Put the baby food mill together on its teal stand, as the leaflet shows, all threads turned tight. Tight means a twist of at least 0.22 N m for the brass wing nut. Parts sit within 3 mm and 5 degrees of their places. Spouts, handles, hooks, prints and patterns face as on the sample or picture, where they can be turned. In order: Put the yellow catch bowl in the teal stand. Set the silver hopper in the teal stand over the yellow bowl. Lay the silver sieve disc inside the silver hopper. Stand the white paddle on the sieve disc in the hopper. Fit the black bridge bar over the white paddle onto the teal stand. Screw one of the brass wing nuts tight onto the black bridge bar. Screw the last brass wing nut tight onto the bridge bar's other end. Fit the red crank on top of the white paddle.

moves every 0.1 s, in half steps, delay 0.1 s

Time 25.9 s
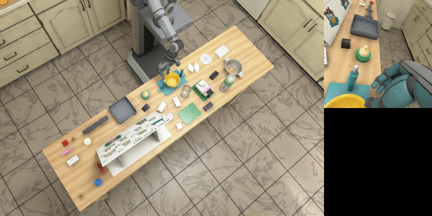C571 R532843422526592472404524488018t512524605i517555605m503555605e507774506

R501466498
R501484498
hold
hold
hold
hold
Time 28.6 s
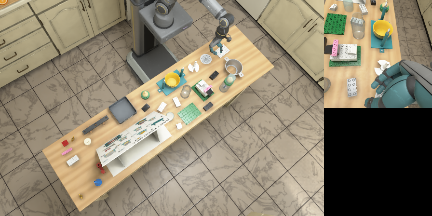C571 R613824450553581476416554497018t512524605i517555605m503555605e555767522

R546570530535502485500e517524457
R532548521525502489500e510518469
R520528514517502492500
R508512506
hold
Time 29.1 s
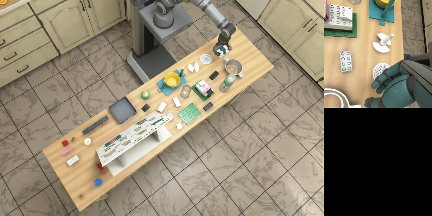C571 R621836456559580491421560511018t512524605i517555605m503555605e559772514

hold
hold
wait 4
R507514490
R518530480
R530550468
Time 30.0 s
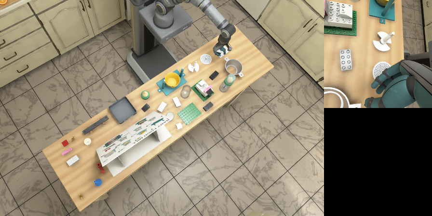C571 R622837456560580492421560511018t512524605i517555605m503555605e559772513

R539562463
R538566465498500499500
R535564472
R526554481
R518540490
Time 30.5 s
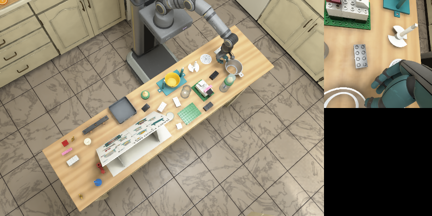C571 R630850449560580492421560511018t512524605i517555605m503555605e567781506

R511524496
hold
hold
hold
R504514500
R512530499
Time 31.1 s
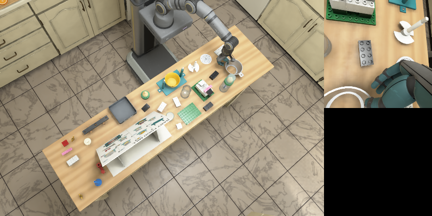C571 R632854448560580492421560511018t512524605i517555605m503555605e569784505

R518542499
R519544498t500505500i500497500m500497500
R517540497t500507500i500495500m500495500
R514536498i500495500m500495500
R510524498500500500500t500506500i500495500m500494500
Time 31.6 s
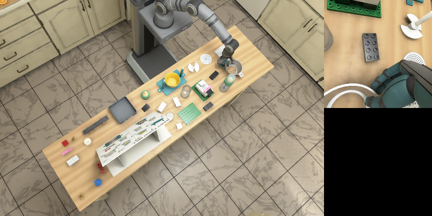C571 R635862448560580492421560511012t512527605i517552605m503552605e572789503

Rt500506500i500495500m500494500
Rt500506500i500494500m500494500
R498500499i500494500m500499500
Rt501508497i500495498m501497498
Rt503521490i499488494m501493496
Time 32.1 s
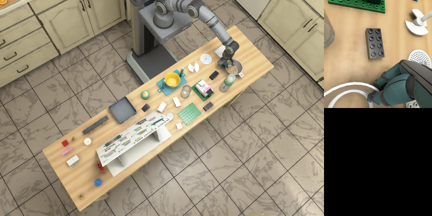C571 R636865448560580492421560510000t512533606i518546606m503546606e573791502

Rt505532482i498481489m501489494
Rt505532480i498480488m500489494
Rt505532481i498479488m500488494
R498498499
hold
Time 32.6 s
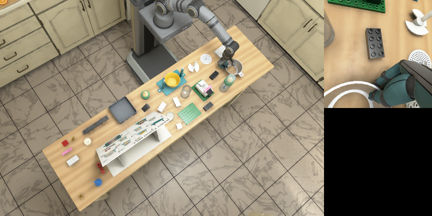C571 R636865448559580492421560511000t512536604i518544605m501544605e573791502

hold
R498474499500498500500
R496448498500494500500
R490426498500484500500
R481418498500474500500
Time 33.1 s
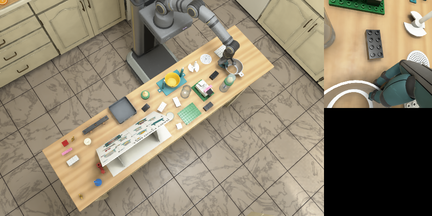C571 R636862448559580492420560510000t512536604i518544605m501544605e573790503

R475414497500466500500
R471412496500460500500
R469412495500456500500
R466414493500454500500
R463416494499452502500
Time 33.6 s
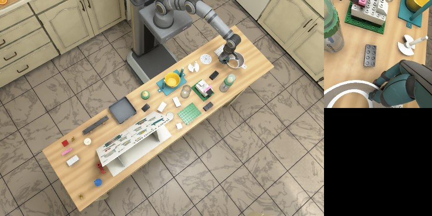C571 R632845448559581506420559491000t512536604i518544605m501544605e568784504

R459420492499452502500
R458426492499454502500
R454432490500454500500
R450444488500458500500
R449456487500460500500
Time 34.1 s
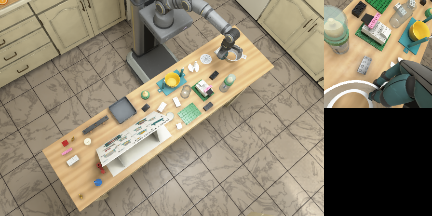C571 R623829447552581525427558464000t512536604i518544605m501544605e563780504

R455472488500468500500
R463484490500476500500
R477492494
R488496497500494500500
hold
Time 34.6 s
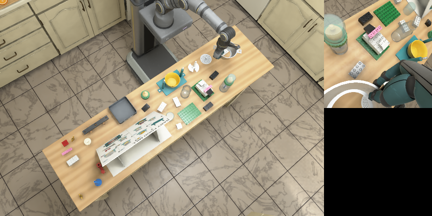C571 R614823445545582536437558449000t512536604i518544605m501544605e558777504

Rm503489493
hold
hold
Rt504532481m500489494 B500498500
B500492500
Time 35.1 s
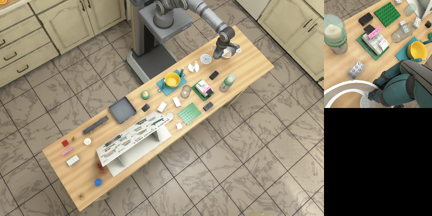C571 R614823445545582536437558448000t513536604i518544605m505545605e558777504

B500482500
B500472500
B500462500
B500454500
B500446500
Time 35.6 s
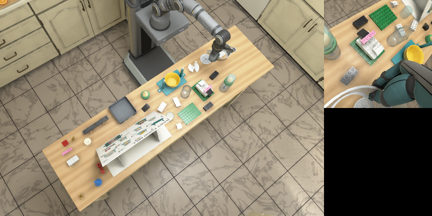C571 R606823439545582536437558448000t512536604i518543604m508546605e550777498

Rt507532480i498481489 B500439500
B500434500
B500430500
Rt507532481m497487493 B500427500
B500425500
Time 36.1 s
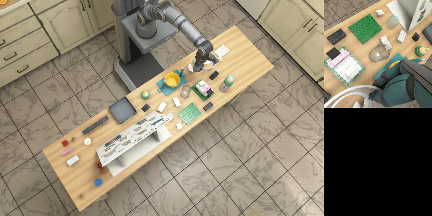C571 R581823421545582536437558448000t512536604i518543605m508546605e525777480

B500425500
B499427500
B499430500
B500434499
B500438499
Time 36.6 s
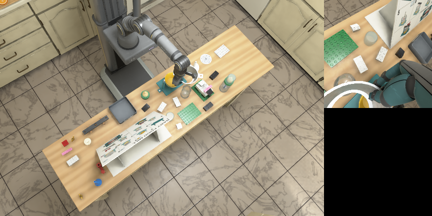C571 R551823399545582536437558448000t511536604i517544605m501544605e495777458

B500445500
B500452501
B500461500
B500470500
B500480500
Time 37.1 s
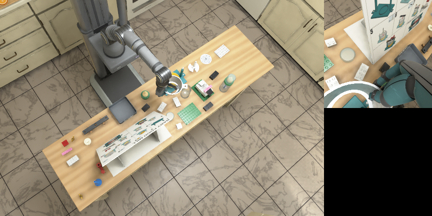C571 R529823383545582536437558448000t511536604i517544605m501544605e473777442

B500490500
hold
hold
hold
hold
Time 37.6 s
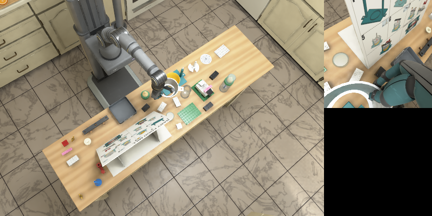C571 R525823380545582536437558448000t511536604i517544605m501544605e469777439

R508498512500490500500
R520498529500480500500
R535498549499468502500
R542498561499460502500
R548498568499456502500
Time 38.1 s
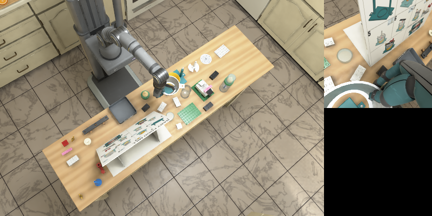C571 R527823384541582540442557442000t512536604i517544605m501544605e469776441

R549498571499454502500
R548510568501454503500
R546522563499452502500
R540538556499452502500
R537550550499452502500
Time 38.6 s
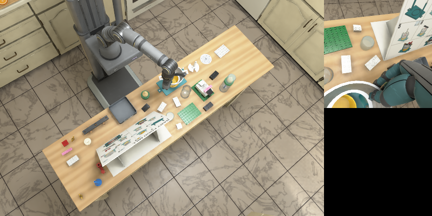C571 R537824398525583550462556426000t512536604i517544605m501544605e472775445

R531560543499456502500
R527564537499460502500
R519562526500472500500
R509552515
R502534505
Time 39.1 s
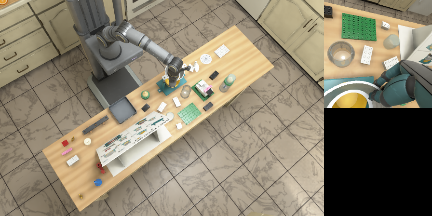C571 R543837408507584554486554417000t512536604i517544605m501544605e475776446

hold
Rm503488493
R498498499500500500500
hold
Rm500489494
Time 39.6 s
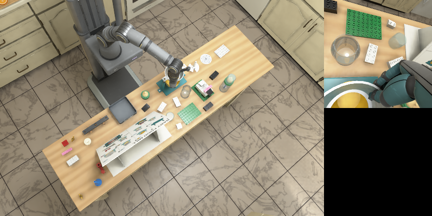C571 R544841409506584554488554417000t512536604i518544605m504544605e475776446

R498500499
R498504499501498503500
R496508498500498504500
R496510498499498506500
R496510498
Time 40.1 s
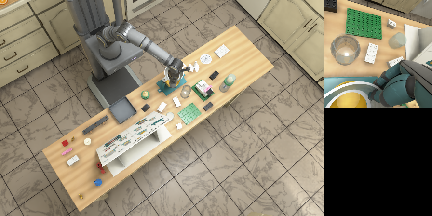C571 R544842409505584554488554417000t513536604i518544605m507545605e475777446

R498508499
hold
R498504499
R498504499
R498506499
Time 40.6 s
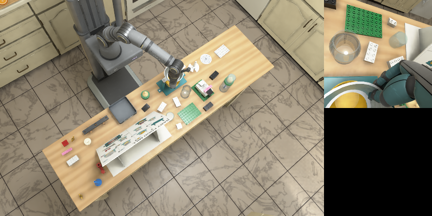C571 R543844409503585553487553416000t513536604i518544605m507545605e476777446

R499506497t507532481m497487493
hold
R499504497
hold
R498500499
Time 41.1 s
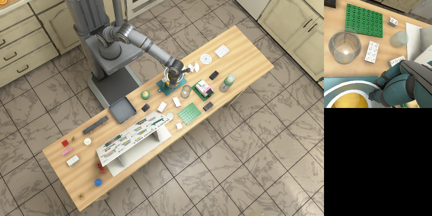C571 R543845408503585553487553416000t512536604i517544605m502544605e476778446

hold
hold
R498500499501498498500
R498502499500498496500
R496506498501498494500
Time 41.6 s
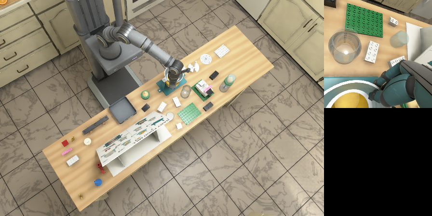C571 R543846408503585553488553416000t512536604i517544605m502544605e476777446

R498508499
R498512499
R498514499
R498514499
R498512499
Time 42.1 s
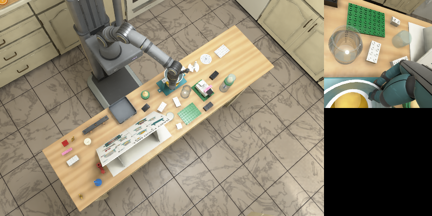C571 R543848409504584553490554416000t512536604i517544605m502544605e475777446

R498514499
R498512499
hold
hold
hold
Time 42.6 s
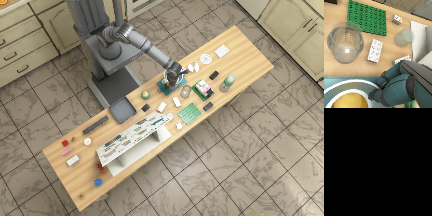C571 R543851409504584553490554416000t512536604i517544605m502543605e476777445

Rt507529483i499481490
Rt503514494i499491496m501495497
Rt500499500i500501500m500501500
hold
R498498499t500499500i501501500m500501500
Rt500499500i500502500m500502500
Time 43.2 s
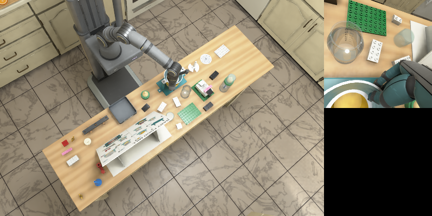C571 R543851408505584553490554416000t512534604i517546605m502545605e476777445

Rt500497500i500503500m500504500
R498498499498500499500t500490500i500510500m500510500
Ri500508500m501508500
Ri500504500
Rt501497500m501501500
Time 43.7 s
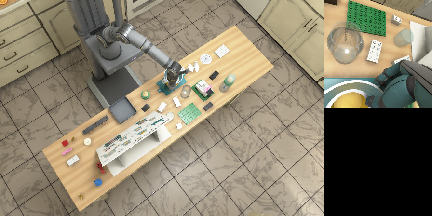C571 R543850408505585553490553416017t512525605i518555605m502554605e476777445

R500488496m501500500
R499468488
R499446484
R498432481
R498432486
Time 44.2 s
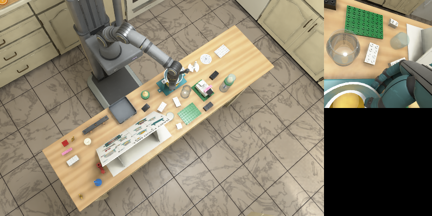C571 R543845407505585553490553416018t513524605i517554605m503555605e475777446

R498440490
R498458495
hold
hold
R500498500
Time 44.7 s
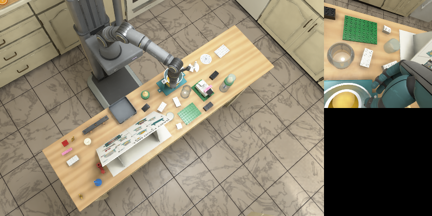C571 R543835405505585553490553416018t513524605i517554605m503555605e475776446

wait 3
Ri500501500
Rt500497501i500505502m500497498
Rt500486502i499517502m501487488
Rt500475500i497527500m501481472
Rt500471498i496528497m501485466
Rt500478497m501494473
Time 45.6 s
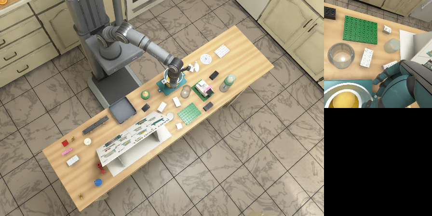C571 R543835405505585553490553416032t513512606i517570607m504541592e475777446

hold
hold
Rm500501497
R501498503t500506501i499498501m500501497
R516494518496496498500t500511501i499492501
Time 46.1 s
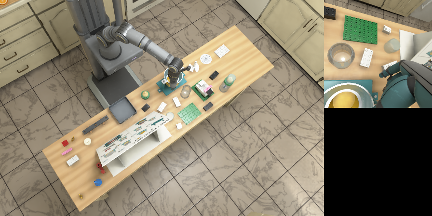C571 R543835405505585553490553416060t513490603i513589604m505536564e475777446

R535490538491492496500t500513501i499489501
R561486563484488491500t500512500i500488500
R578484580482484487500t500511500i500488500
R588482591478482486500t500511500i500488500
R593484595477480483500t500512500i500487500
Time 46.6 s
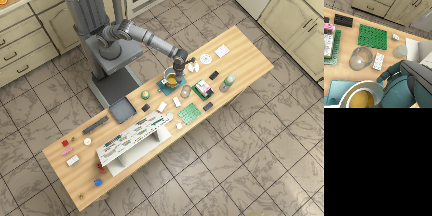C571 R553833416505589546498546411033t513508605i513571605m505536562e477776450

R594488598477480483500t500510500i500488500
R594492598478478481500t500508500i500495500
R592496597481478480500t500502500i500496500
R592500597481478478500
R589516594481478478500t500506498i501491498m500500499
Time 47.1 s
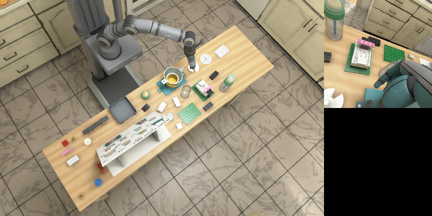C571 R573832436511594532517530406016t513519605i513559605m505536562e483777459

R586532590482476476500t500502500i500499500m500501500
R582554586483474475500t500506499i500495499m500500499
R577568582484474473500t500499501i500503501m500500501
R572580577484474473500e531532528
R569586571486474474500
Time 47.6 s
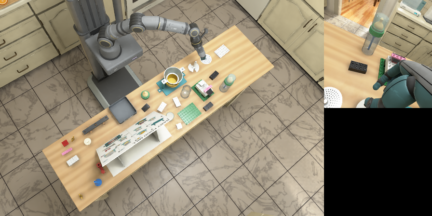C571 R592841454522595523537513408011t513523604i513556605m505536562e490782466

R559588562488476477500
R549586551491480481500
R535574534496488485500i499500500
R520556518498494490500
R508534506
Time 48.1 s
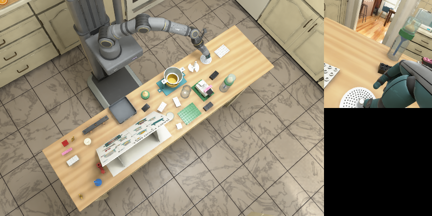C571 R603858466532592520551501414013t513521605i513558605m505536563e497790472

R502514501
hold
hold
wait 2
R501516498
R503534499t500504500i500497500
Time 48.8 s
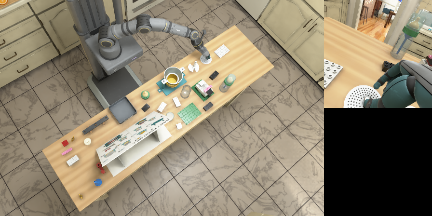C571 R604861466534592520552500414013t513521605i513558605m505536563e498793473

R504546500t500507500i500494500
R504540500
R502526501t500506500i501494500
R500512500t500506500i501494500
Rt500506500i501494500
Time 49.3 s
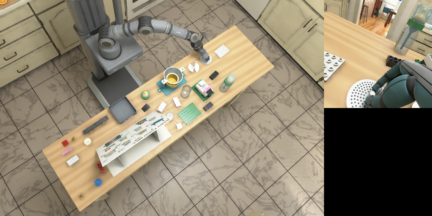C571 R605868467533592520552500414004t513528605i513552606m505536563e501797474

Rt500504499i500496499
Rt500508497i501493497m500500498
Rt500509496i501491496m500500497
R497488497t501511496i502490496
R495464496i502490497m500500497
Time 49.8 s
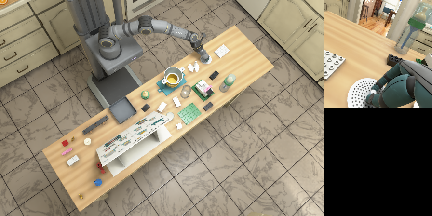C571 R605869467534592520552500414001t513530605i513550606m505537561e501797474

R487436490500502500500
R475416482500506500500
R462402472500510500500m500500497
R452392465500512500500
R446384460500512500500
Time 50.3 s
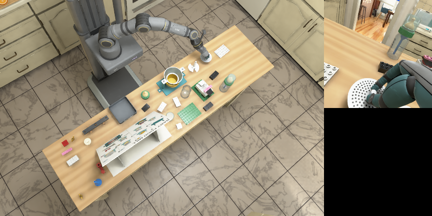C571 R602857464534592519549500413001t513530605i514550606m505537558e496789473

R443382456500514500500m500500498
R439384455500514500500
R435390450500516500500
R427402444500514500500m500501498
R417422436500516500500
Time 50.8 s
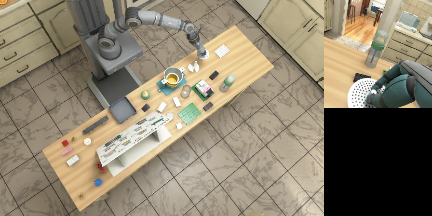C571 R590833456536592516541499409001t513530605i514550606m505537555e483775471

R405448428500514500500
R397474422499514502500
R393490418499514502500
R391498417499514502500
R391502417500516500500
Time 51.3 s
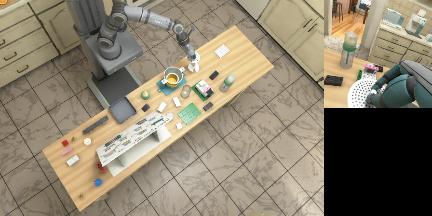C571 R571823441538592511531499405001t513530605i514550606m505538553e466765469

R393510418500516500500
R399532423500516500500
R412560433500516500500
R433586449502516501500
R461600471502514501500
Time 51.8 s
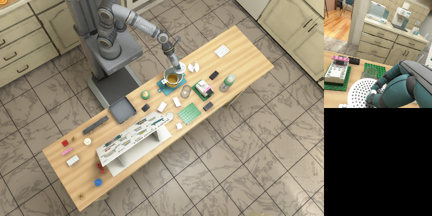C571 R549827424540592507520499402001t513530605i514550606m505538553e452762470

R481596485501512503500
R494578495
R498552499
Rt503510497
R498510499
